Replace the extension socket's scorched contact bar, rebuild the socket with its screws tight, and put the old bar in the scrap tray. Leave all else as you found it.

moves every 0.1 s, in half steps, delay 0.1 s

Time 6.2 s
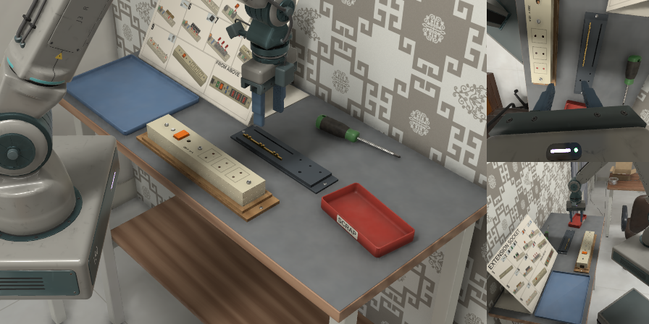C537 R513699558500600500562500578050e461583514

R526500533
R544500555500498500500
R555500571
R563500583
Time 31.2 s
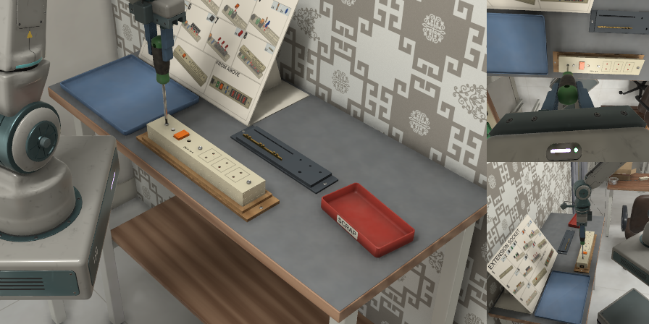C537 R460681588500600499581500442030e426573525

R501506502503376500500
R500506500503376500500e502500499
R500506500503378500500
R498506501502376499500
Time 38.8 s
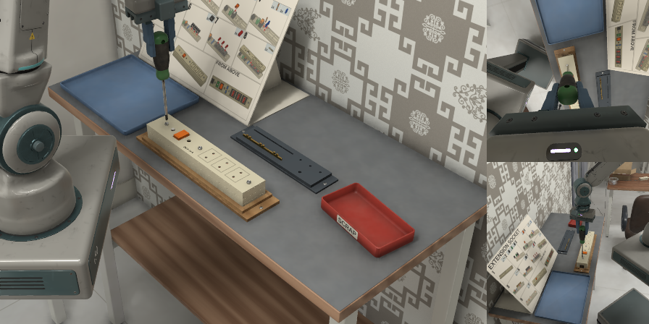C537 R461679589500600500593500536030e428572522

R500500500500622500500
R500498500500620500500
R500498500500620500500
R500500500500622500500
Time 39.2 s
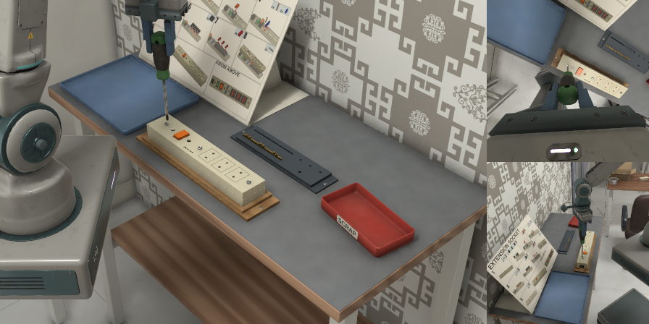C537 R460679589500600500592500462030e427572522

R500500500500622500500
R500500500500620500500
R500498500500620500500
R502500499500620500500e487500506
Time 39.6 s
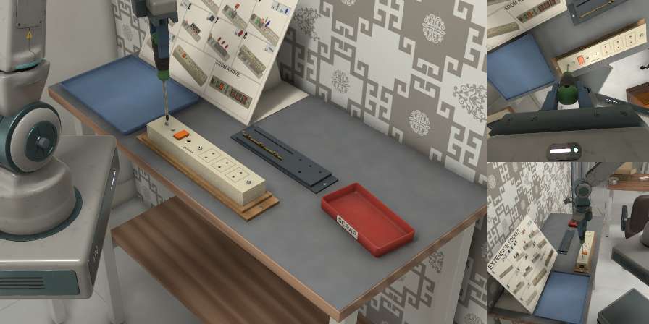C537 R461679589500600500519500402030e425572523

R502500499500620500500
R499500498500620500500
R500500500500622500500
R502502499500622500500
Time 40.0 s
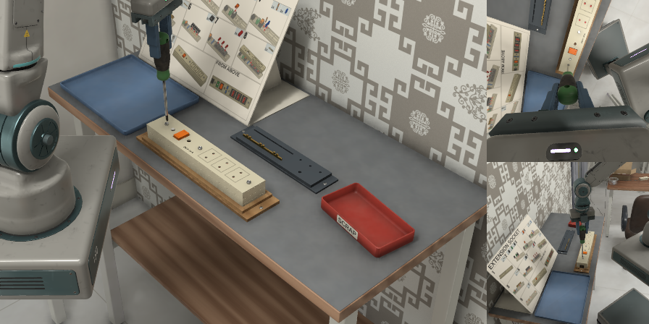C537 R461679589500600500447500415030e424572524

R499506498500614500500
R499512498500572500500
R500514500500520500500
R500510500500456500500
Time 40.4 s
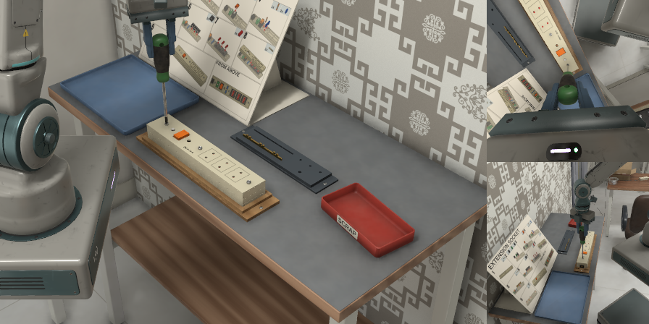C537 R461681588500600500403500475030e423572526

R500506500500408500500
R500506500502382499500
R501506502502378499500
R501506502502378499500
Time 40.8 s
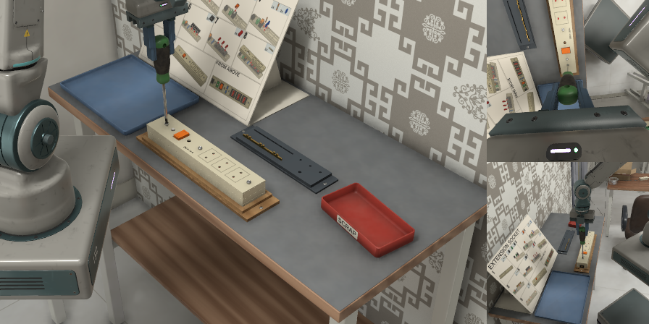C537 R460681588500600500437500422030e424572525

R501506502502376499500
R501506502502376499500
R501506502502376499500
R501506502502376499500
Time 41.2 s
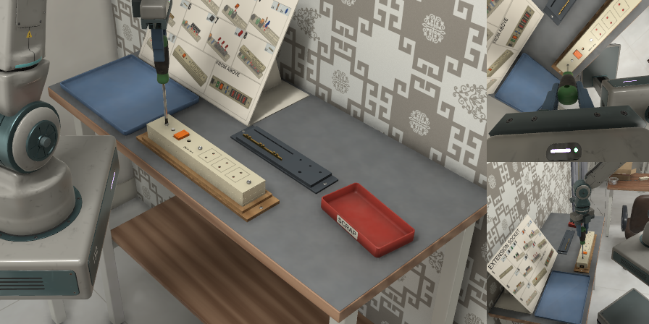C537 R460681588500600499508499400030e426572525

R503506500503376500500
R503506500503378500500
R501506502502378499500
R500506503503376498500
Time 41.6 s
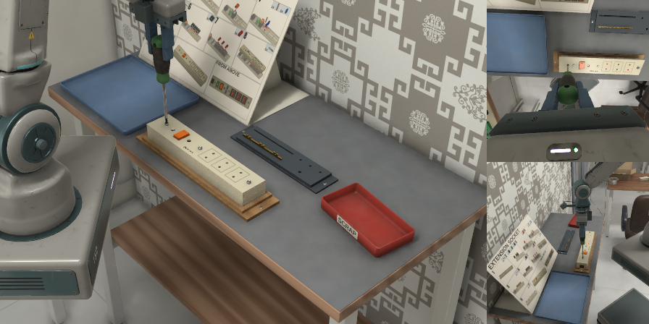C537 R460681588499600499581500442030e428573524

R501506502503376500500
R501506502503376500500
R501506502503376500500
R500506500503376500500e502500496
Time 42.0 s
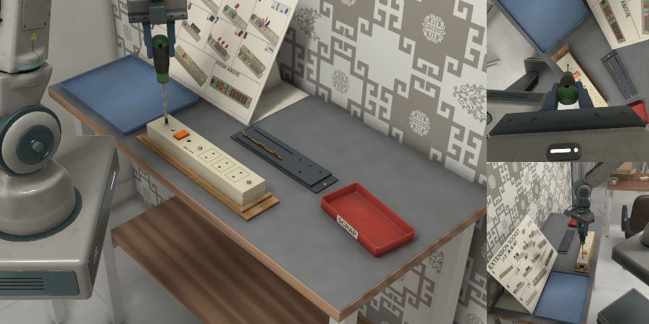C537 R460681588500600499597501525030e430573523

R500506500503378500500
R500506500502378499500
R501506502503376500500
R501506502501376502500
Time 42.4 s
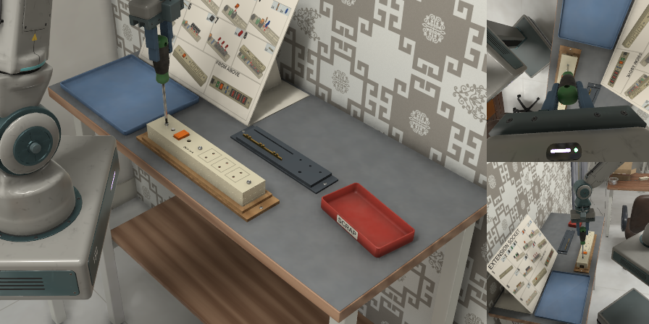C537 R460681588500600499544500590030e430573522

R500506500500384500500
R500506500502426499500
R500506500502470499500
hold
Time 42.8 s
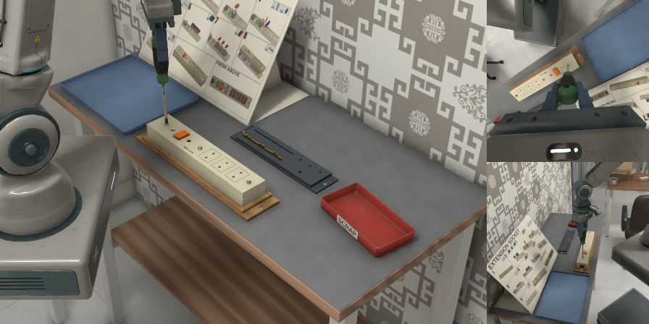C537 R460681588500600500470500595030e432573521

hold
R500496500
R502486499501502502500
R503476498500520500500
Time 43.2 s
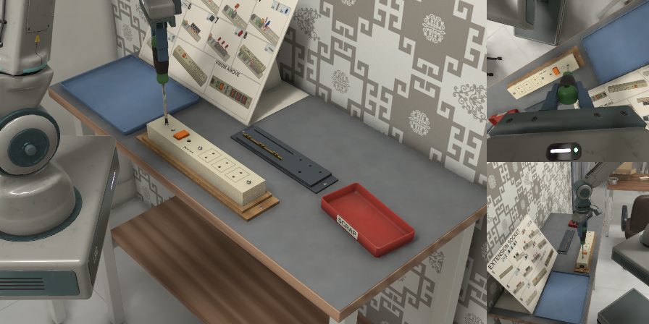C537 R460681588500600500469500595030e432573520

R505472494500544500500
R509480489500576500500
R514492485500600500500
R514500482500614500500
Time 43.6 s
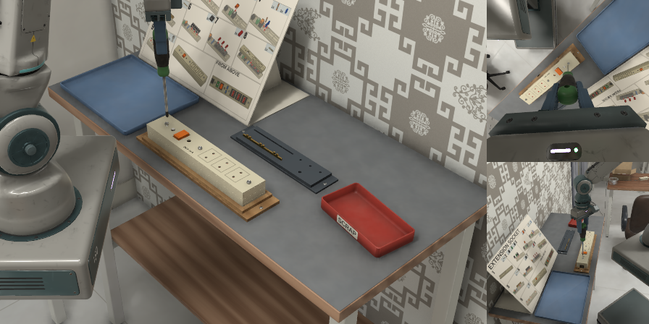C537 R462676587500600500500500600030e429572518

R516500484500618500500
R516498484499618498500
R517498483499616498500
R516500481500618500500
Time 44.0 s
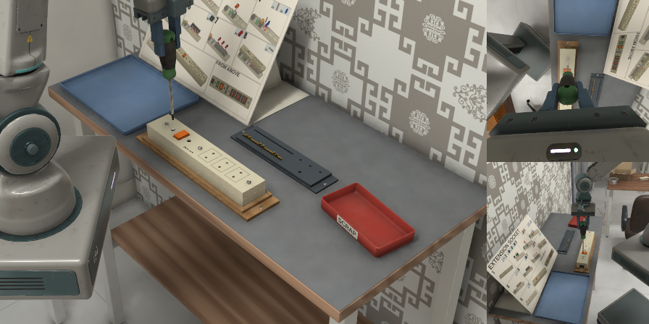C537 R465676584500600500574500567030e428571517

R514500482500618500500
R514500482500618500500
R516500484500618500500
R516500484500618500500
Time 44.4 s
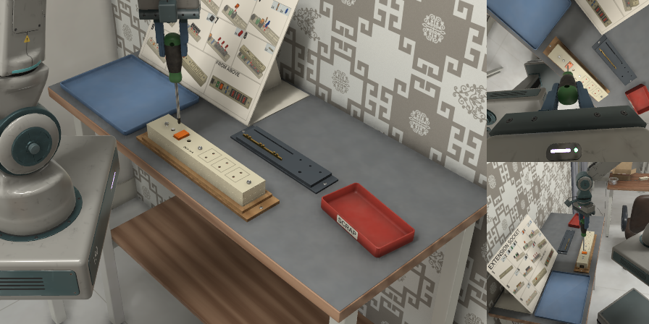C537 R468676579500600500598500479030e427571516

R516500484500618500500
R516500484500618500500
R514498482500618500500
R514498482500618500500
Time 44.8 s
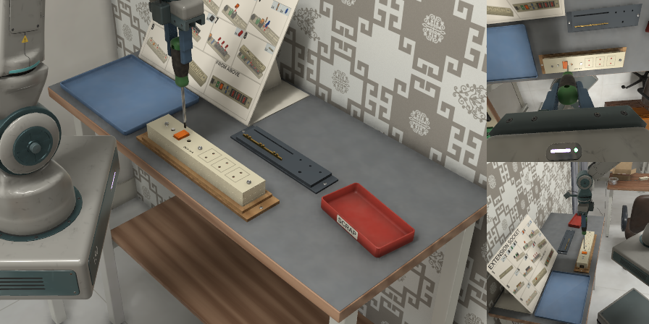C537 R472676576500600500548500412030e426571516

R514500482500618500500
R517500483500618500500
R516500484500618500500
R516498484500618500500
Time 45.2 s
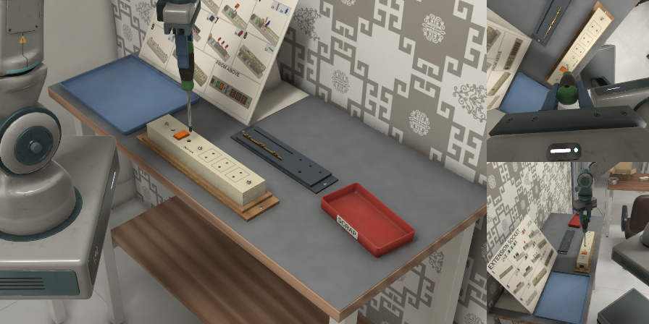C537 R475676572500600500466500406030e426571515

R514500482500618500500
R516500484500616500500
R514500485500612500500
R512498486500592500500
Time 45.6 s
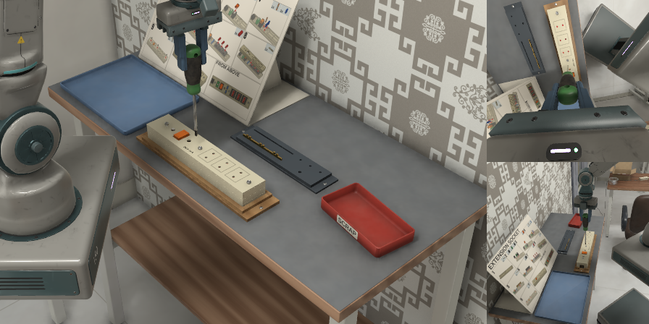C537 R478676569500600500411500454030e426570515

R509500489498570501500
R505502494498540501500
R502504499
R500504500
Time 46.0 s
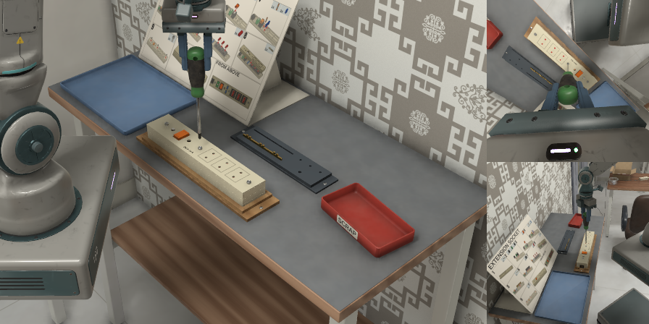C537 R480677567499600500400499505030e426571515

hold
hold
hold
R499508498
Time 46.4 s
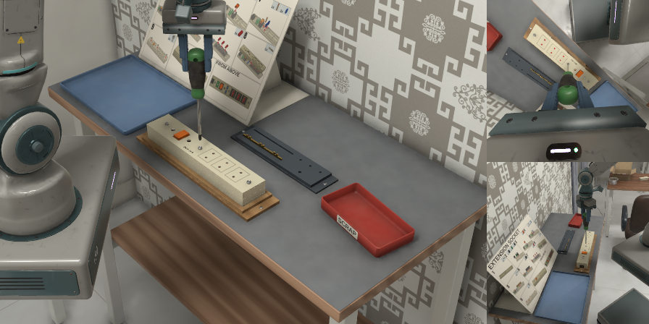C537 R480677567499600500400499505030e426571515

R498516497500500497500
R499518498
R499516498500500500500
R500518500e502502513
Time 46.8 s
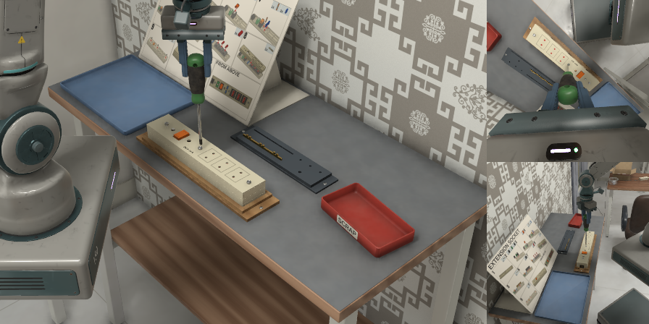C537 R479680567500600500400500505030e427571516

R500518500
hold
hold
hold
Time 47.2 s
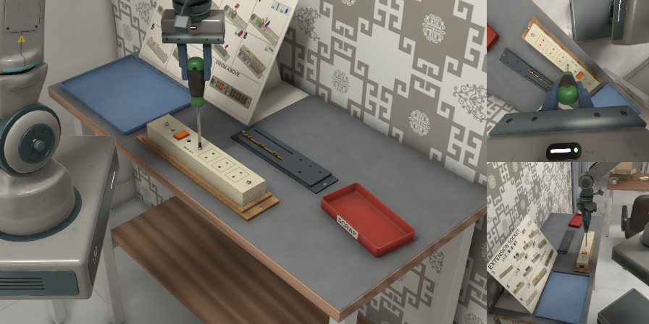C537 R479682567500600500400500505030e427571517

R500510500500452500500
R501510502500404500500
R503510500500380500500
R503510500502378499500
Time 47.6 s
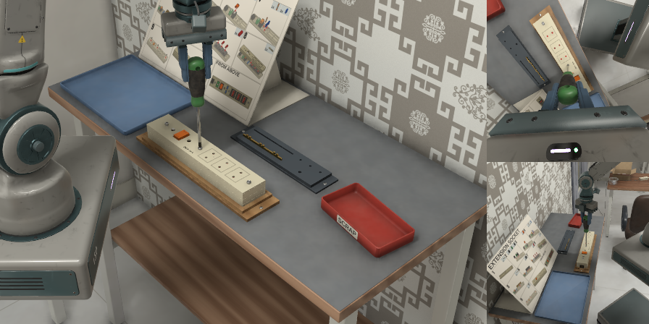C537 R479681567500600500407500463030e428571517

R501510502502378499500
R501508502502378499500
R502508503502378499500
R502508503502378499500
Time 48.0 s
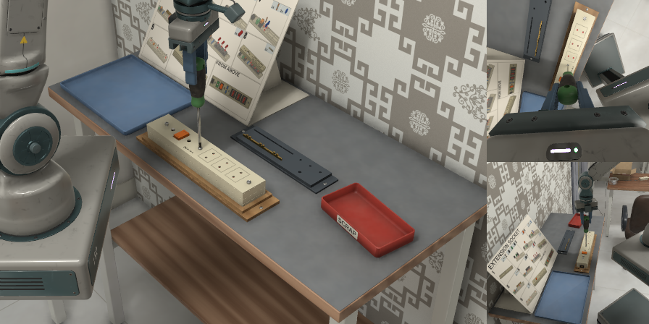C537 R479682567499600500469499405030e429571517

R502506503503378498500
R502506503503378498500
R502506503503378498500
R501508504504378499500
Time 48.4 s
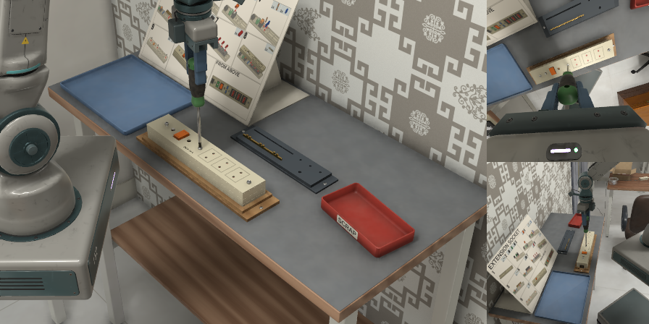C537 R479682567499600499561500421030e430571516

R500508503504378499500
R500506503504376499500
R500506503504376499500
R500506503504378499500
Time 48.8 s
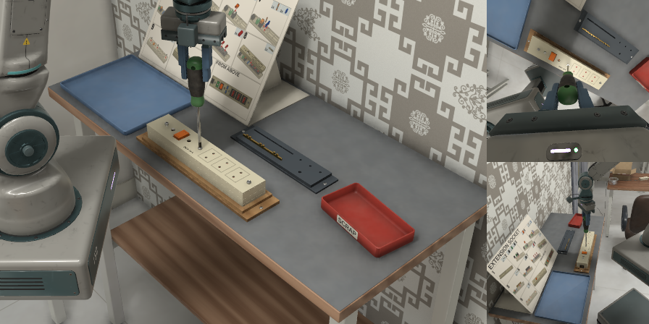C537 R479682567500600498599500486030e431571515

R500508503503378500500
R500508503504378502500
R498508501504378502500
R498508501504378502500
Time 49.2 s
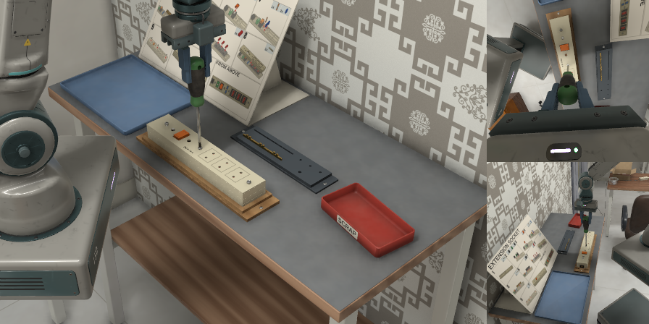C537 R479682567500600498575501566030e431571514

R498508501503378500500
R500508500501386502500
R500508500501426502500
R500508500501470502500
